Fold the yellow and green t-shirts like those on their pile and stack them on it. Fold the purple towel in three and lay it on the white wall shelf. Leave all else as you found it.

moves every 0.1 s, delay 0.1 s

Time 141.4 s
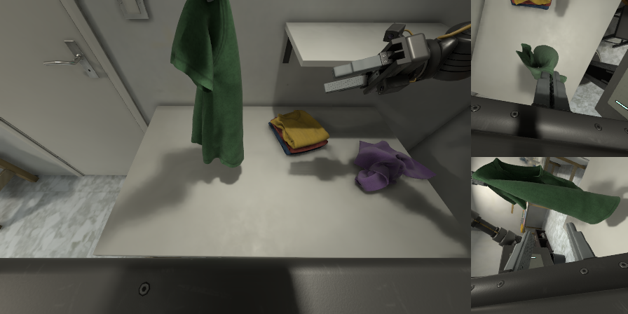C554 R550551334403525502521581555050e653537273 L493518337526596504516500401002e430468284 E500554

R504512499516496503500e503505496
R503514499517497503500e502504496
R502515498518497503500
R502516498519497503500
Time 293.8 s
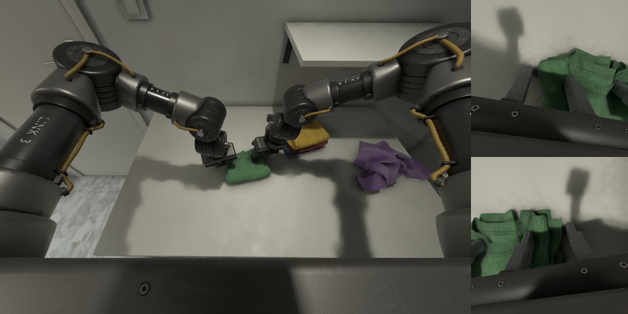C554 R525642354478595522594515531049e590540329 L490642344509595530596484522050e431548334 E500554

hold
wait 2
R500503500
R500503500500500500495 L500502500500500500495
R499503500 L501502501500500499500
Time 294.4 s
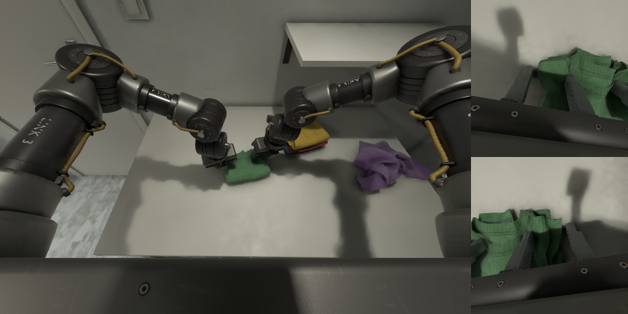C554 R525642354477595522594515531049e591541329 L490642344509595531596483522050e431548334 E500554

R498503499499500501491 L502502501501500498490
R497503499499500501500e500499500 L504502501501501498500
R498503500499499501494 L503502501501501498494
R498503499499499502500 L504502502500501497500
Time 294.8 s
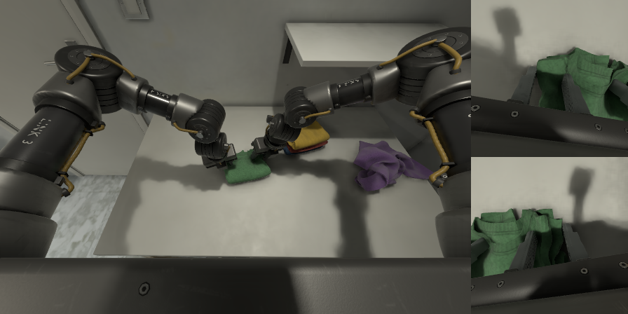C554 R524642354475594521593518532035e591541329 L491642344512594532596480521034e430549334 E500554

R499503499499499502495 L502501502500501497495
R498503499499499502500 L503502502501501496500
R498503499499499503494 L503502501501501496495
R497503499499499503500 L504502501501501495500
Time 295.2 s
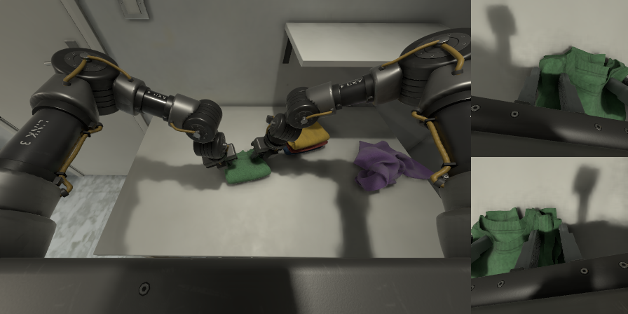C554 R523642353471594520592521533025e593542329 L492642344517593533595476520024e427551334 E500554

R498503500499499504495 L503501501501502495495
R498503499498498505500 L503502501502502494500
R498503499498498506494 L503502502502502493495
R497503499498498507500 L504502502502503491500e477509496
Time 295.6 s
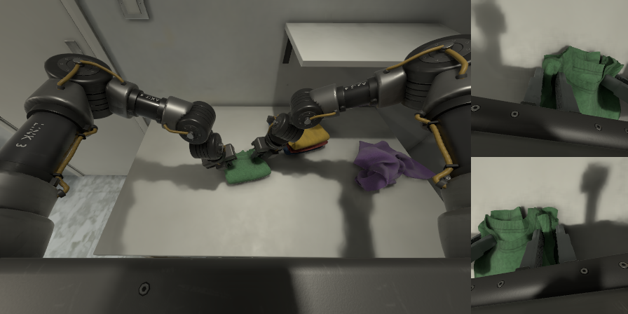C554 R522642353464591517589529534015e597544328 L494642345526590534593467517015e421554333 E500554

R497503499497498507495 L503502501503503491494e475513495
R498503499498498506500 L503502501503503491500
R499504499 L502502501502502493500
R499503499499499501500
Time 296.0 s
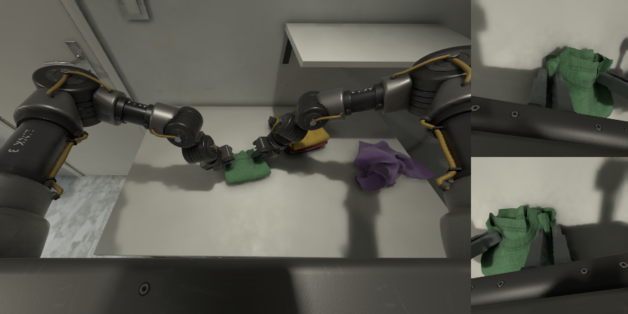C554 R521642353456589515586537535011e602547326 L495642345536586536589457512009e412558331 E500554

hold
hold
R500504500500500500496 L501503501500500499497
L501503501500500499505
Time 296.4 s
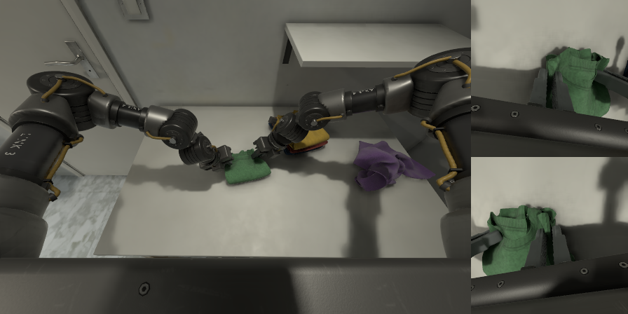C554 R521642353456589514586537536011e602547326 L495642345538585536589455512009e410559331 E500554

hold
hold
hold
L501502501499501500490
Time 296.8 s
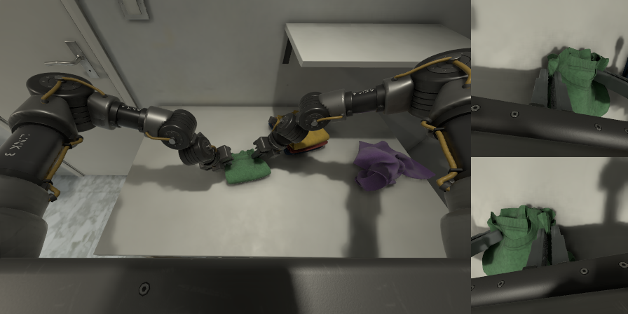C554 R521642353455588514585538536008e602548326 L495642345539585537588454512007e410559331 E500554

hold
L500502501500500500500
L500502500
hold
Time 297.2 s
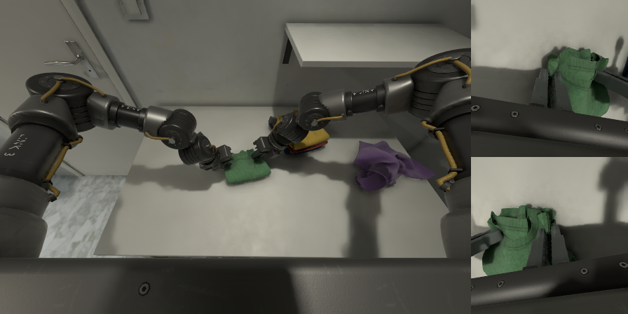C554 R521642353455588514585538536008e602548326 L495642345539584537588454511006e410560330 E500554

hold
hold
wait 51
R500499500501500500500 L500497501501500501500
R500494501502500500500 L499493502502500502500
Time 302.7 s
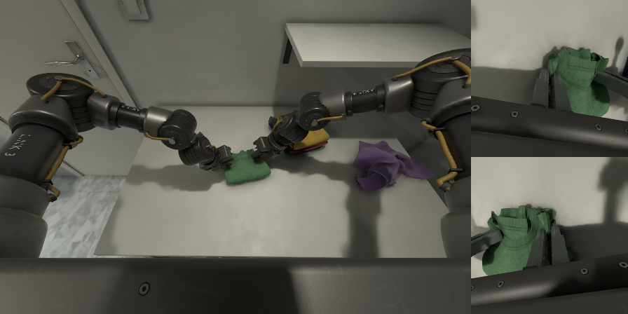C554 R521642353455588514585538536007e602547326 L495642345539584537588454511005e410559330 E500554

R500489502503500500500 L500488502503500503500
R500485502504500501500 L500485502503500503500
R499483502504500502500 L500483502504500502500
R499483502504500502500 L499483502504500501500e505481502
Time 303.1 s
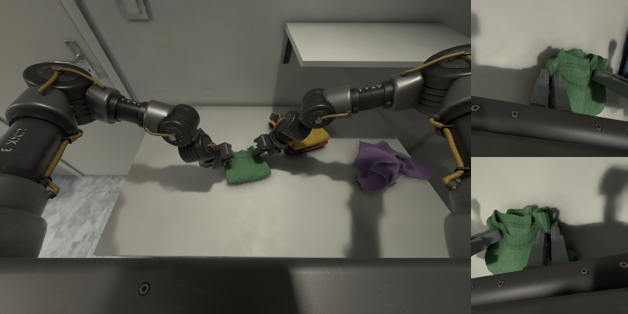C554 R520636353454587519585537538007e604544325 L495636346536584541590457509005e413554331 E500554

R499483502504500501500 L499483503505500501500e507480503
R499482503505500501500 L499482503505500502500e508481501
R499481503505500502500 L499482503505500502500e507485501
R499482503504499503500 L499482503504500501500
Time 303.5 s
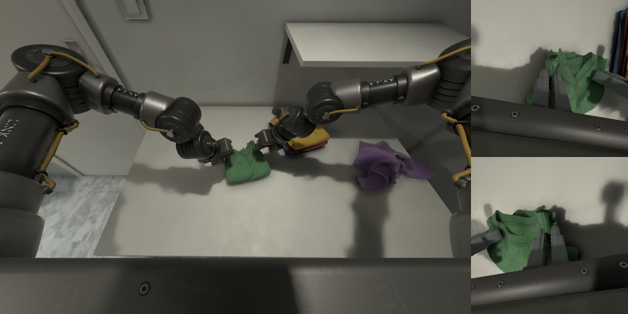C554 R520629354452584524584536540007e606540323 L494629347534582546591458506005e416546332 E500554

R499486502503499502500e506490496 L500485502503500501500
R499488503503500501500 L500488502503500501500
hold
R500498500501500501500
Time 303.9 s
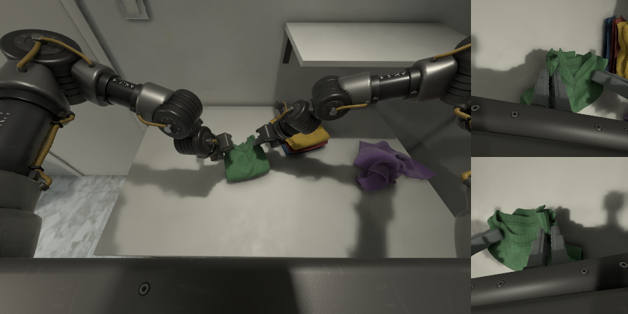C554 R520624355450582527583536542007e607537322 L494624348533580550591459505005e417542332 E500554

L500500500
hold
hold
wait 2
R500491499503500501500 L500491498503500500500
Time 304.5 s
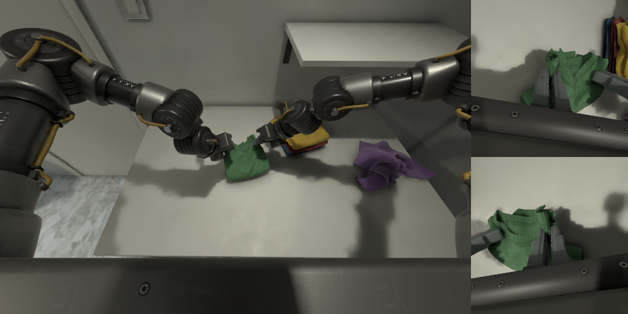C554 R520624355450582528583537542007e608538322 L494624348533580550591459505005e417542332 E500554

R500481497506500502500 L500482497507501500500
R501472496509499503500 L500473496510502501500
R501469494510499504500 L501469495512502501500
R501467495511499505500 L501466495513502501500
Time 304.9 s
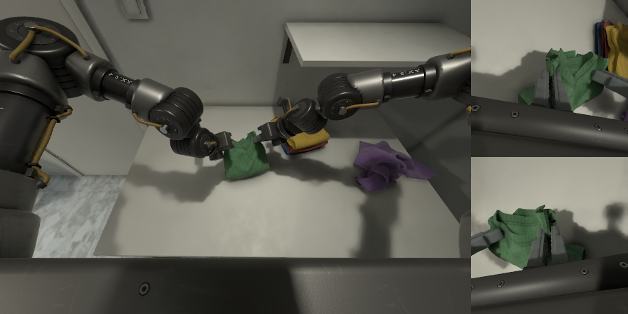C554 R520614354446576536581535547007e613534319 L494614346534574559591459498005e422533331 E500554

R502466496511499505500 L502465496513502500500
R504467497511499505500e517489486 L504466497512502500500e533457490
R506467497511499505500e519490484 L507467497512503500500e541451485
R514466497510498504500e527494478 L514466497513503500500e553448479
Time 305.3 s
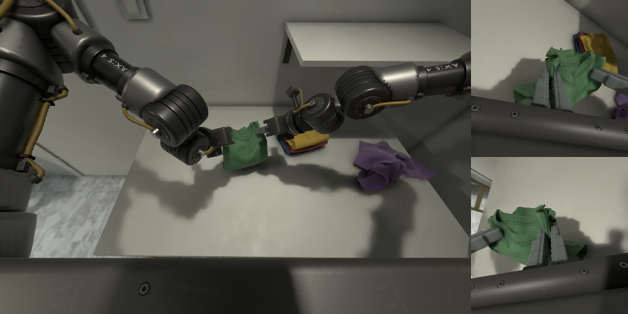C554 R522601352441566547578532553007e621530312 L496601345536562569591460488005e435516327 E500554

R523465497510498504500e535498470 L524465496513504500500e564450471
R532466497509498504500e541501463 L532467496513504500500e565459467
R536470496509498504500e542506457 L537469496512504499500e558471469
R537477497509498504500e540512456 L537477496509504498500
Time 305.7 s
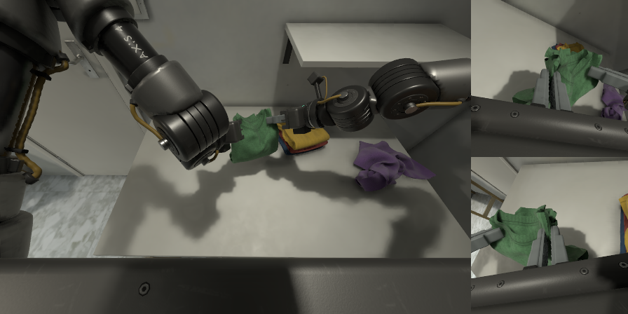C554 R531588351437557553576529558007e636530298 L505588344540550577590463477005e459500315 E500554

R535485499508498503500 L536485498506503498500
R534493501507499502500 L534493500503503498500
R534497503507499502500 L535497502
R536499505506500503500 L536499504501503499500
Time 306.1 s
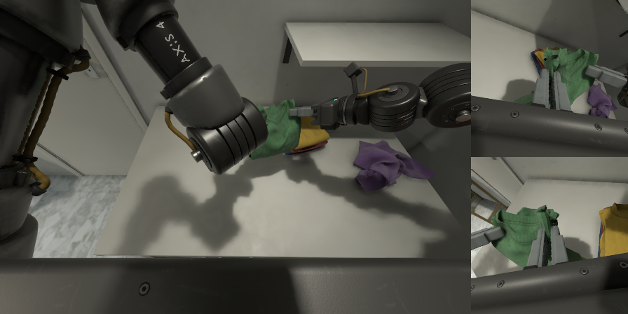C554 R548583351434547558573525564007e649537282 L522583343545543578588462471005e468500312 E500554

R538499506506500503500 L538498505501503498500
R539499508506500502500 L539499507
R539500509506499501500 L539499508500502498500
R538500510506500502500 L539499509500503498500e503521511
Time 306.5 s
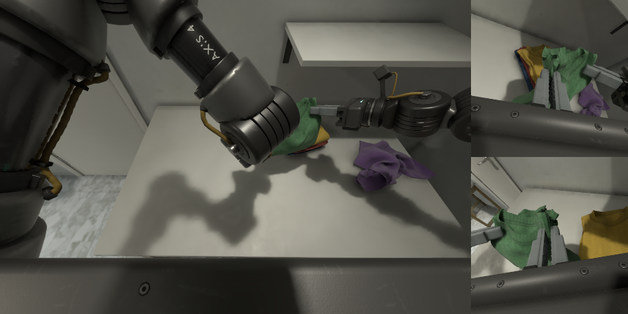C554 R562582353432541561572522565007e655545268 L536582345547542578587461469005e471505314 E500554

R538500510505500502500 L537499510e501527515
R536499510505500502500 L535500510501502499500e505525511
R533499510505500501500 L533500509501502499500e506522508
R530500508504500501500 L530499508501502499500e505519506
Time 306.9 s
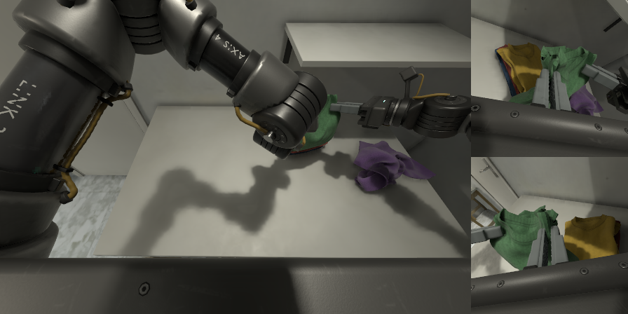C554 R579583358431534564572518567007e658548259 L553582350550541576585460466005e474515318 E500554

R526499508503500501500 L527499507500502498500e505519506
R522500507503500501500 L521500506e503519506
R516499505 L516500505e502514504
R509500503 L509500503
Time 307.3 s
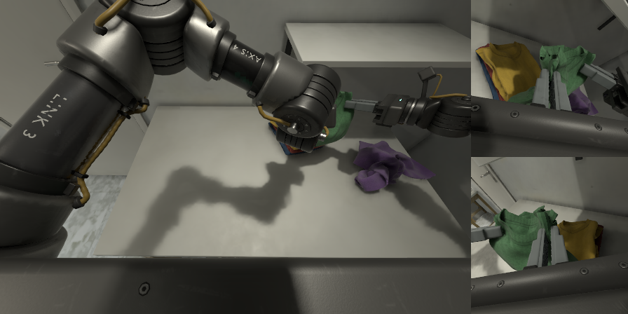C554 R588583360430531565571516568007e659550256 L563582352551540576584459465005e475522320 E500554

R503499501501500500500
hold
hold
hold
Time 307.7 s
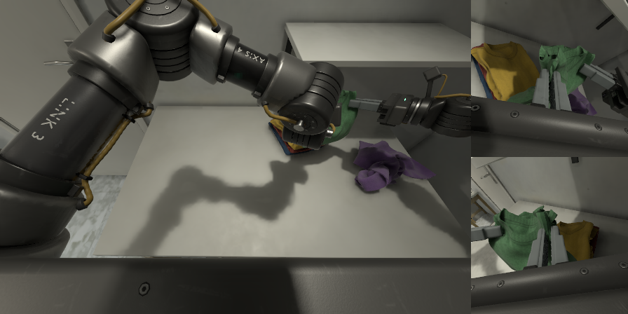C554 R589582361430530565571516568007e659550256 L564582353552540576584459465005e476523320 E500554

hold
hold
hold
hold
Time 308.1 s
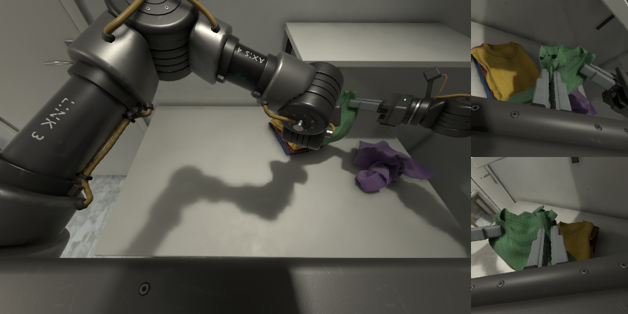C554 R589582361430530565571516568007e659550256 L564582353552540576584459465005e476523320 E500554

hold
hold
hold
hold
hold
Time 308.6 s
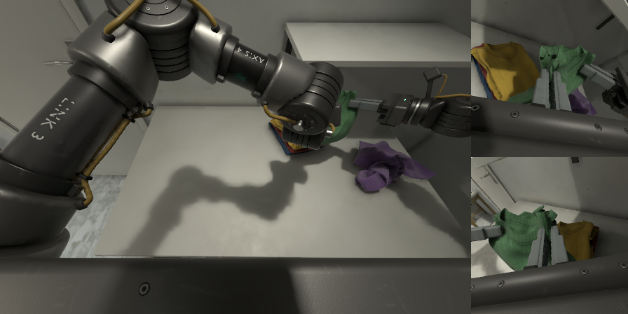C554 R589582361430530565571516568007e659550256 L564582353552540576584459465005e476523320 E500554

R499504502501500500500 L499504502
R499510505502500501500 L498510505e495514507
R498515508502500501500 L498515508e492523511
R497517510502500501500 L498516510
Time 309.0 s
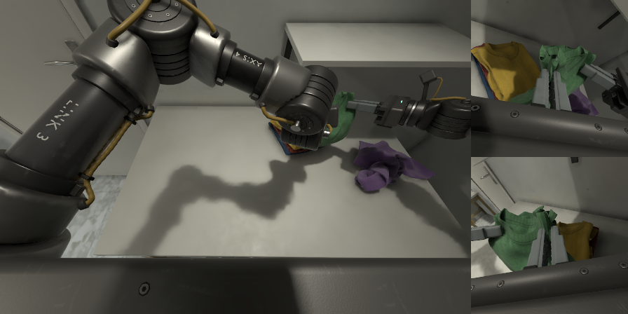C554 R589586363430528566571515569007e658550258 L563586354551540576584459465005e474527322 E500554

R497517511502500501500 L497517511
R497517511502499501500 L497516511e492517508
R497517513501498501500 L496517512e489522510
R496517514501497501500 L496518515500500501500
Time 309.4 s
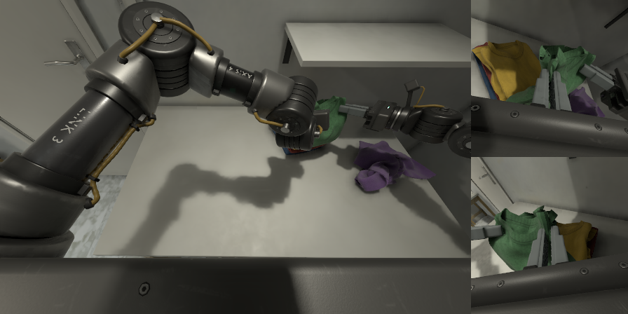C554 R588593368429526565570515570007e656552265 L562593359551540576584459465005e471535326 E500554

R495517516500498500500e492501524 L495518516500499501500
R495517515499499500500 L495516515
R495514516498499500500 L495514515500499500500
R494515516496499499500 L494514516499499501500
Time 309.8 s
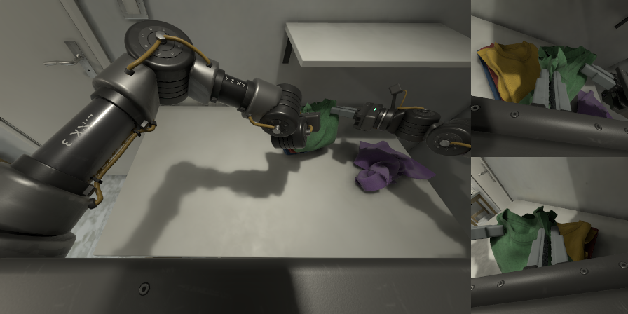C554 R586600374427527563568516572007e653553274 L560600366550541577585460466005e469539327 E500554

R494513517496499498500 L494514517498498501500
R494514517495500498500 L494514517498498501500
R494513518494501498500 L494513517497498500500
R494512518492502498500 L494512518496498500500
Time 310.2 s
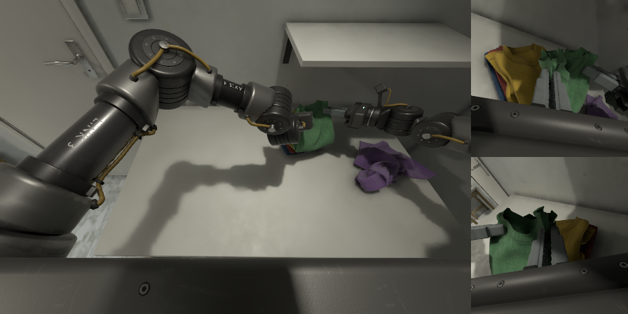C554 R584606381427533561568520571007e649553283 L558605373547544577586460470005e468542328 E500554

R494512518491502498500 L493512519495498500500
R494512518491502498500 L493512518494498500500
R494512518491502498500 L493512517493499500500
R494512517491502498500 L494512516493499499500
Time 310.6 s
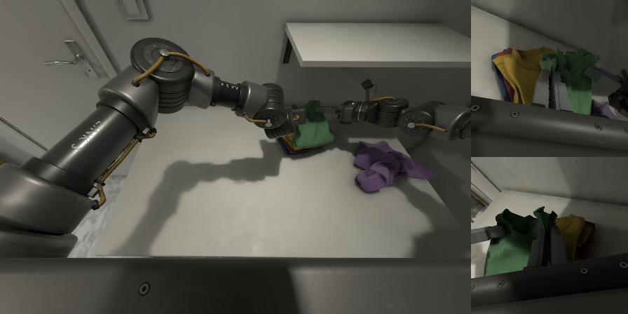C554 R581611389430542558570527566007e644553292 L556611381545550574587458476005e467545328 E500554

R494513516491502498500 L495513516492498499500
R495513515492502499500 L495513515492498499500
R496511513494502499500 L496511513493499499500
R497509510495502500500 L496509510495499499500
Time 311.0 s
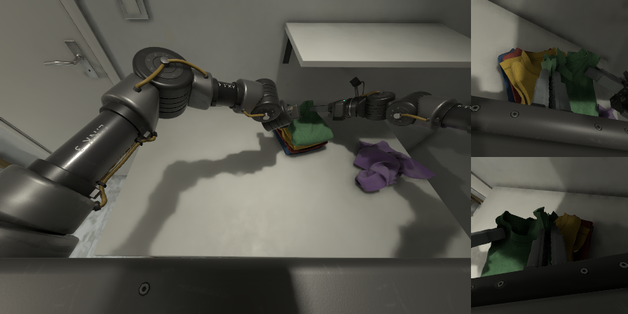C554 R579616395432549554572533561007e638553299 L554616387544558569587454483005e466549329 E500554

R498505505497501500500 L498504505497500500500
L499501501499500500500
R500499500
hold
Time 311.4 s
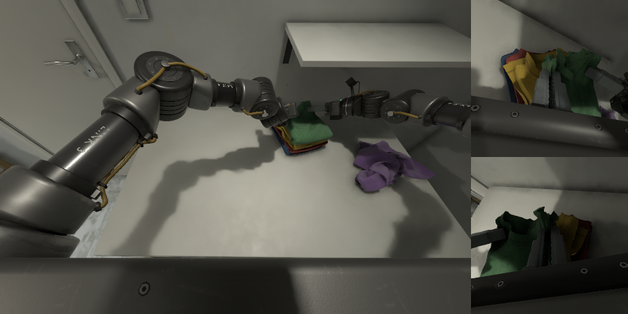C554 R579617396432551553573535559007e637554301 L553617388544559568587454484005e466550329 E500554

hold
hold
R499503501499500499500 L499503501498499500500
R499506502498501499500 L499506502497498500500
R499509503498501498500 L499509503496498501500
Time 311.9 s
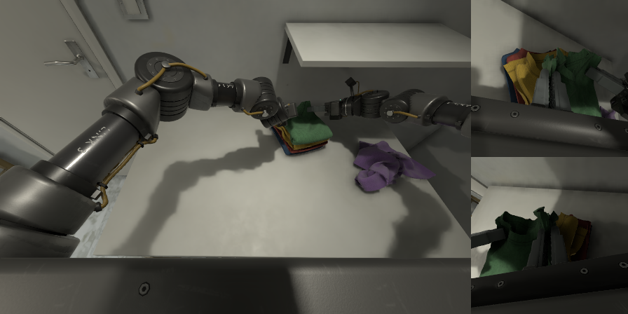C554 R579619397433552553573535559007e636554302 L553618389543561567587453486005e466551329 E500554

R499511504498502498500 L499511503496498501500
R499510503497502498500 L499509503496499501500
R499508502 L499507503497499501500
R499504501 L499504502498499500500
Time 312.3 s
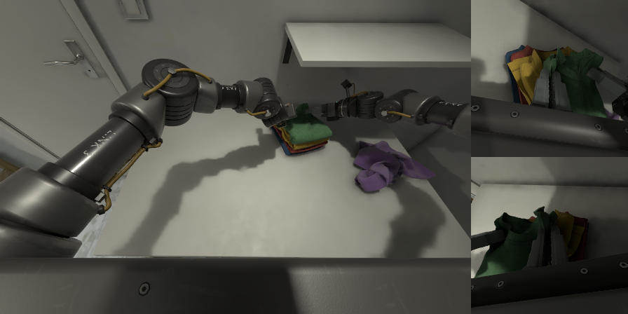C554 R579622398435555553575535556007e634555304 L553622390541565564588454490005e468553328 E500554

hold
hold
hold
R501499501500501499505 L498499500500499501510
R502498501500502498514 L497498499499498502516
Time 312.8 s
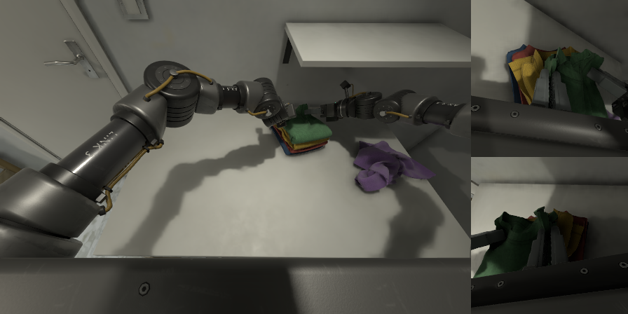C554 R579623398436556553576534556007e634555304 L552623390540566564589454492005e469554328 E500554

R503497501501502498500e501494500 L497497499499498503500
R505497501502503498512e503494498 L496497498499497504525e508493497
R505496502502503498500 L495497498499497504500e508491496
R506497501501503498505 L494496498499497503504
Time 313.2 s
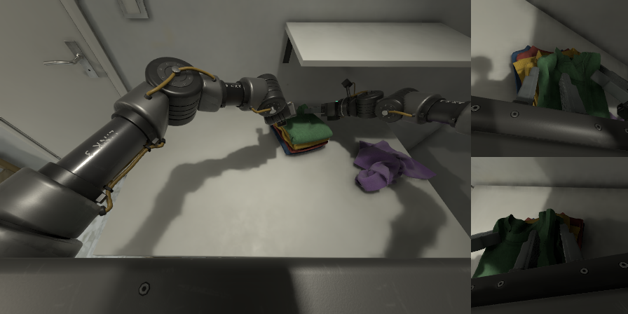C554 R581622399440557557579531553037e634553303 L550621390534568565591459496036e471551327 E500554

R506498501501502498500 L493498498499498503500
R507499503501502498500 L492499497499498503500
R508499504 L491500497
R511500504500501499503 L489500497499499502503
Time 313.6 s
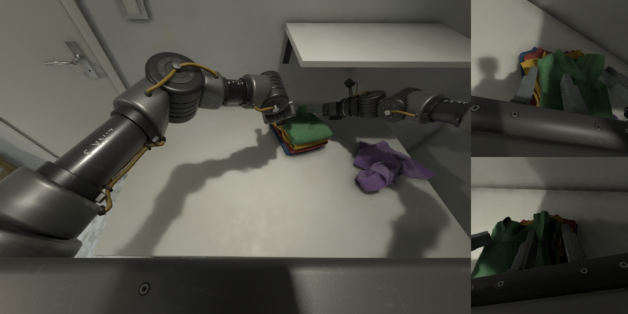C554 R584621400443557558581529551040e635552303 L547621388530570565592462499039e471549327 E500554

R512500504 L486500497
R513500505 L485500496500499501500
R513500504 L486500495500499501500
R512499503500501500500 L488499495
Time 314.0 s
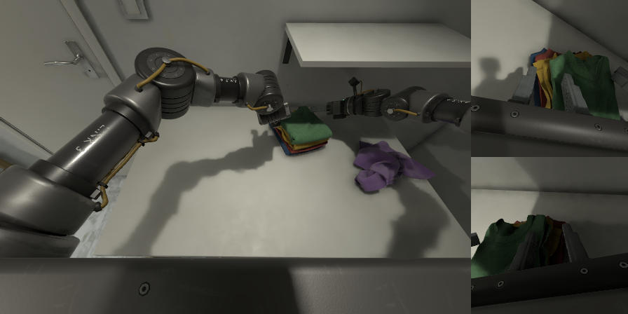C554 R589621402443558559581528551040e635553303 L542621387528571565593463500039e466548329 E500554

R511497501501501500500 L490497495
R511494500502500500500 L491494494
R510490500503500500500 L492491494501499500500
R510488500504500501500 L493489494
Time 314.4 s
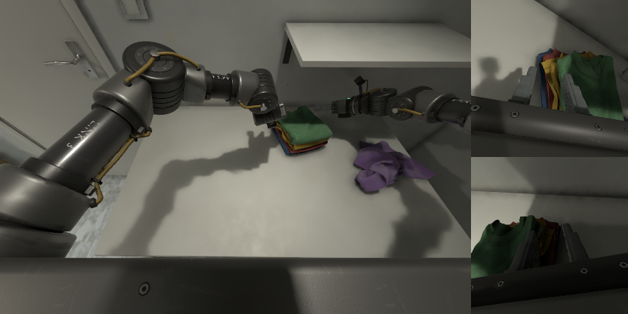C554 R593619402443556560582527551040e637552301 L538619385528571565593464500039e462546330 E500554

R508489499504500501500 L493489495501500501500
R506492499503500501500 L495491497
R503495500 L497495498
hold
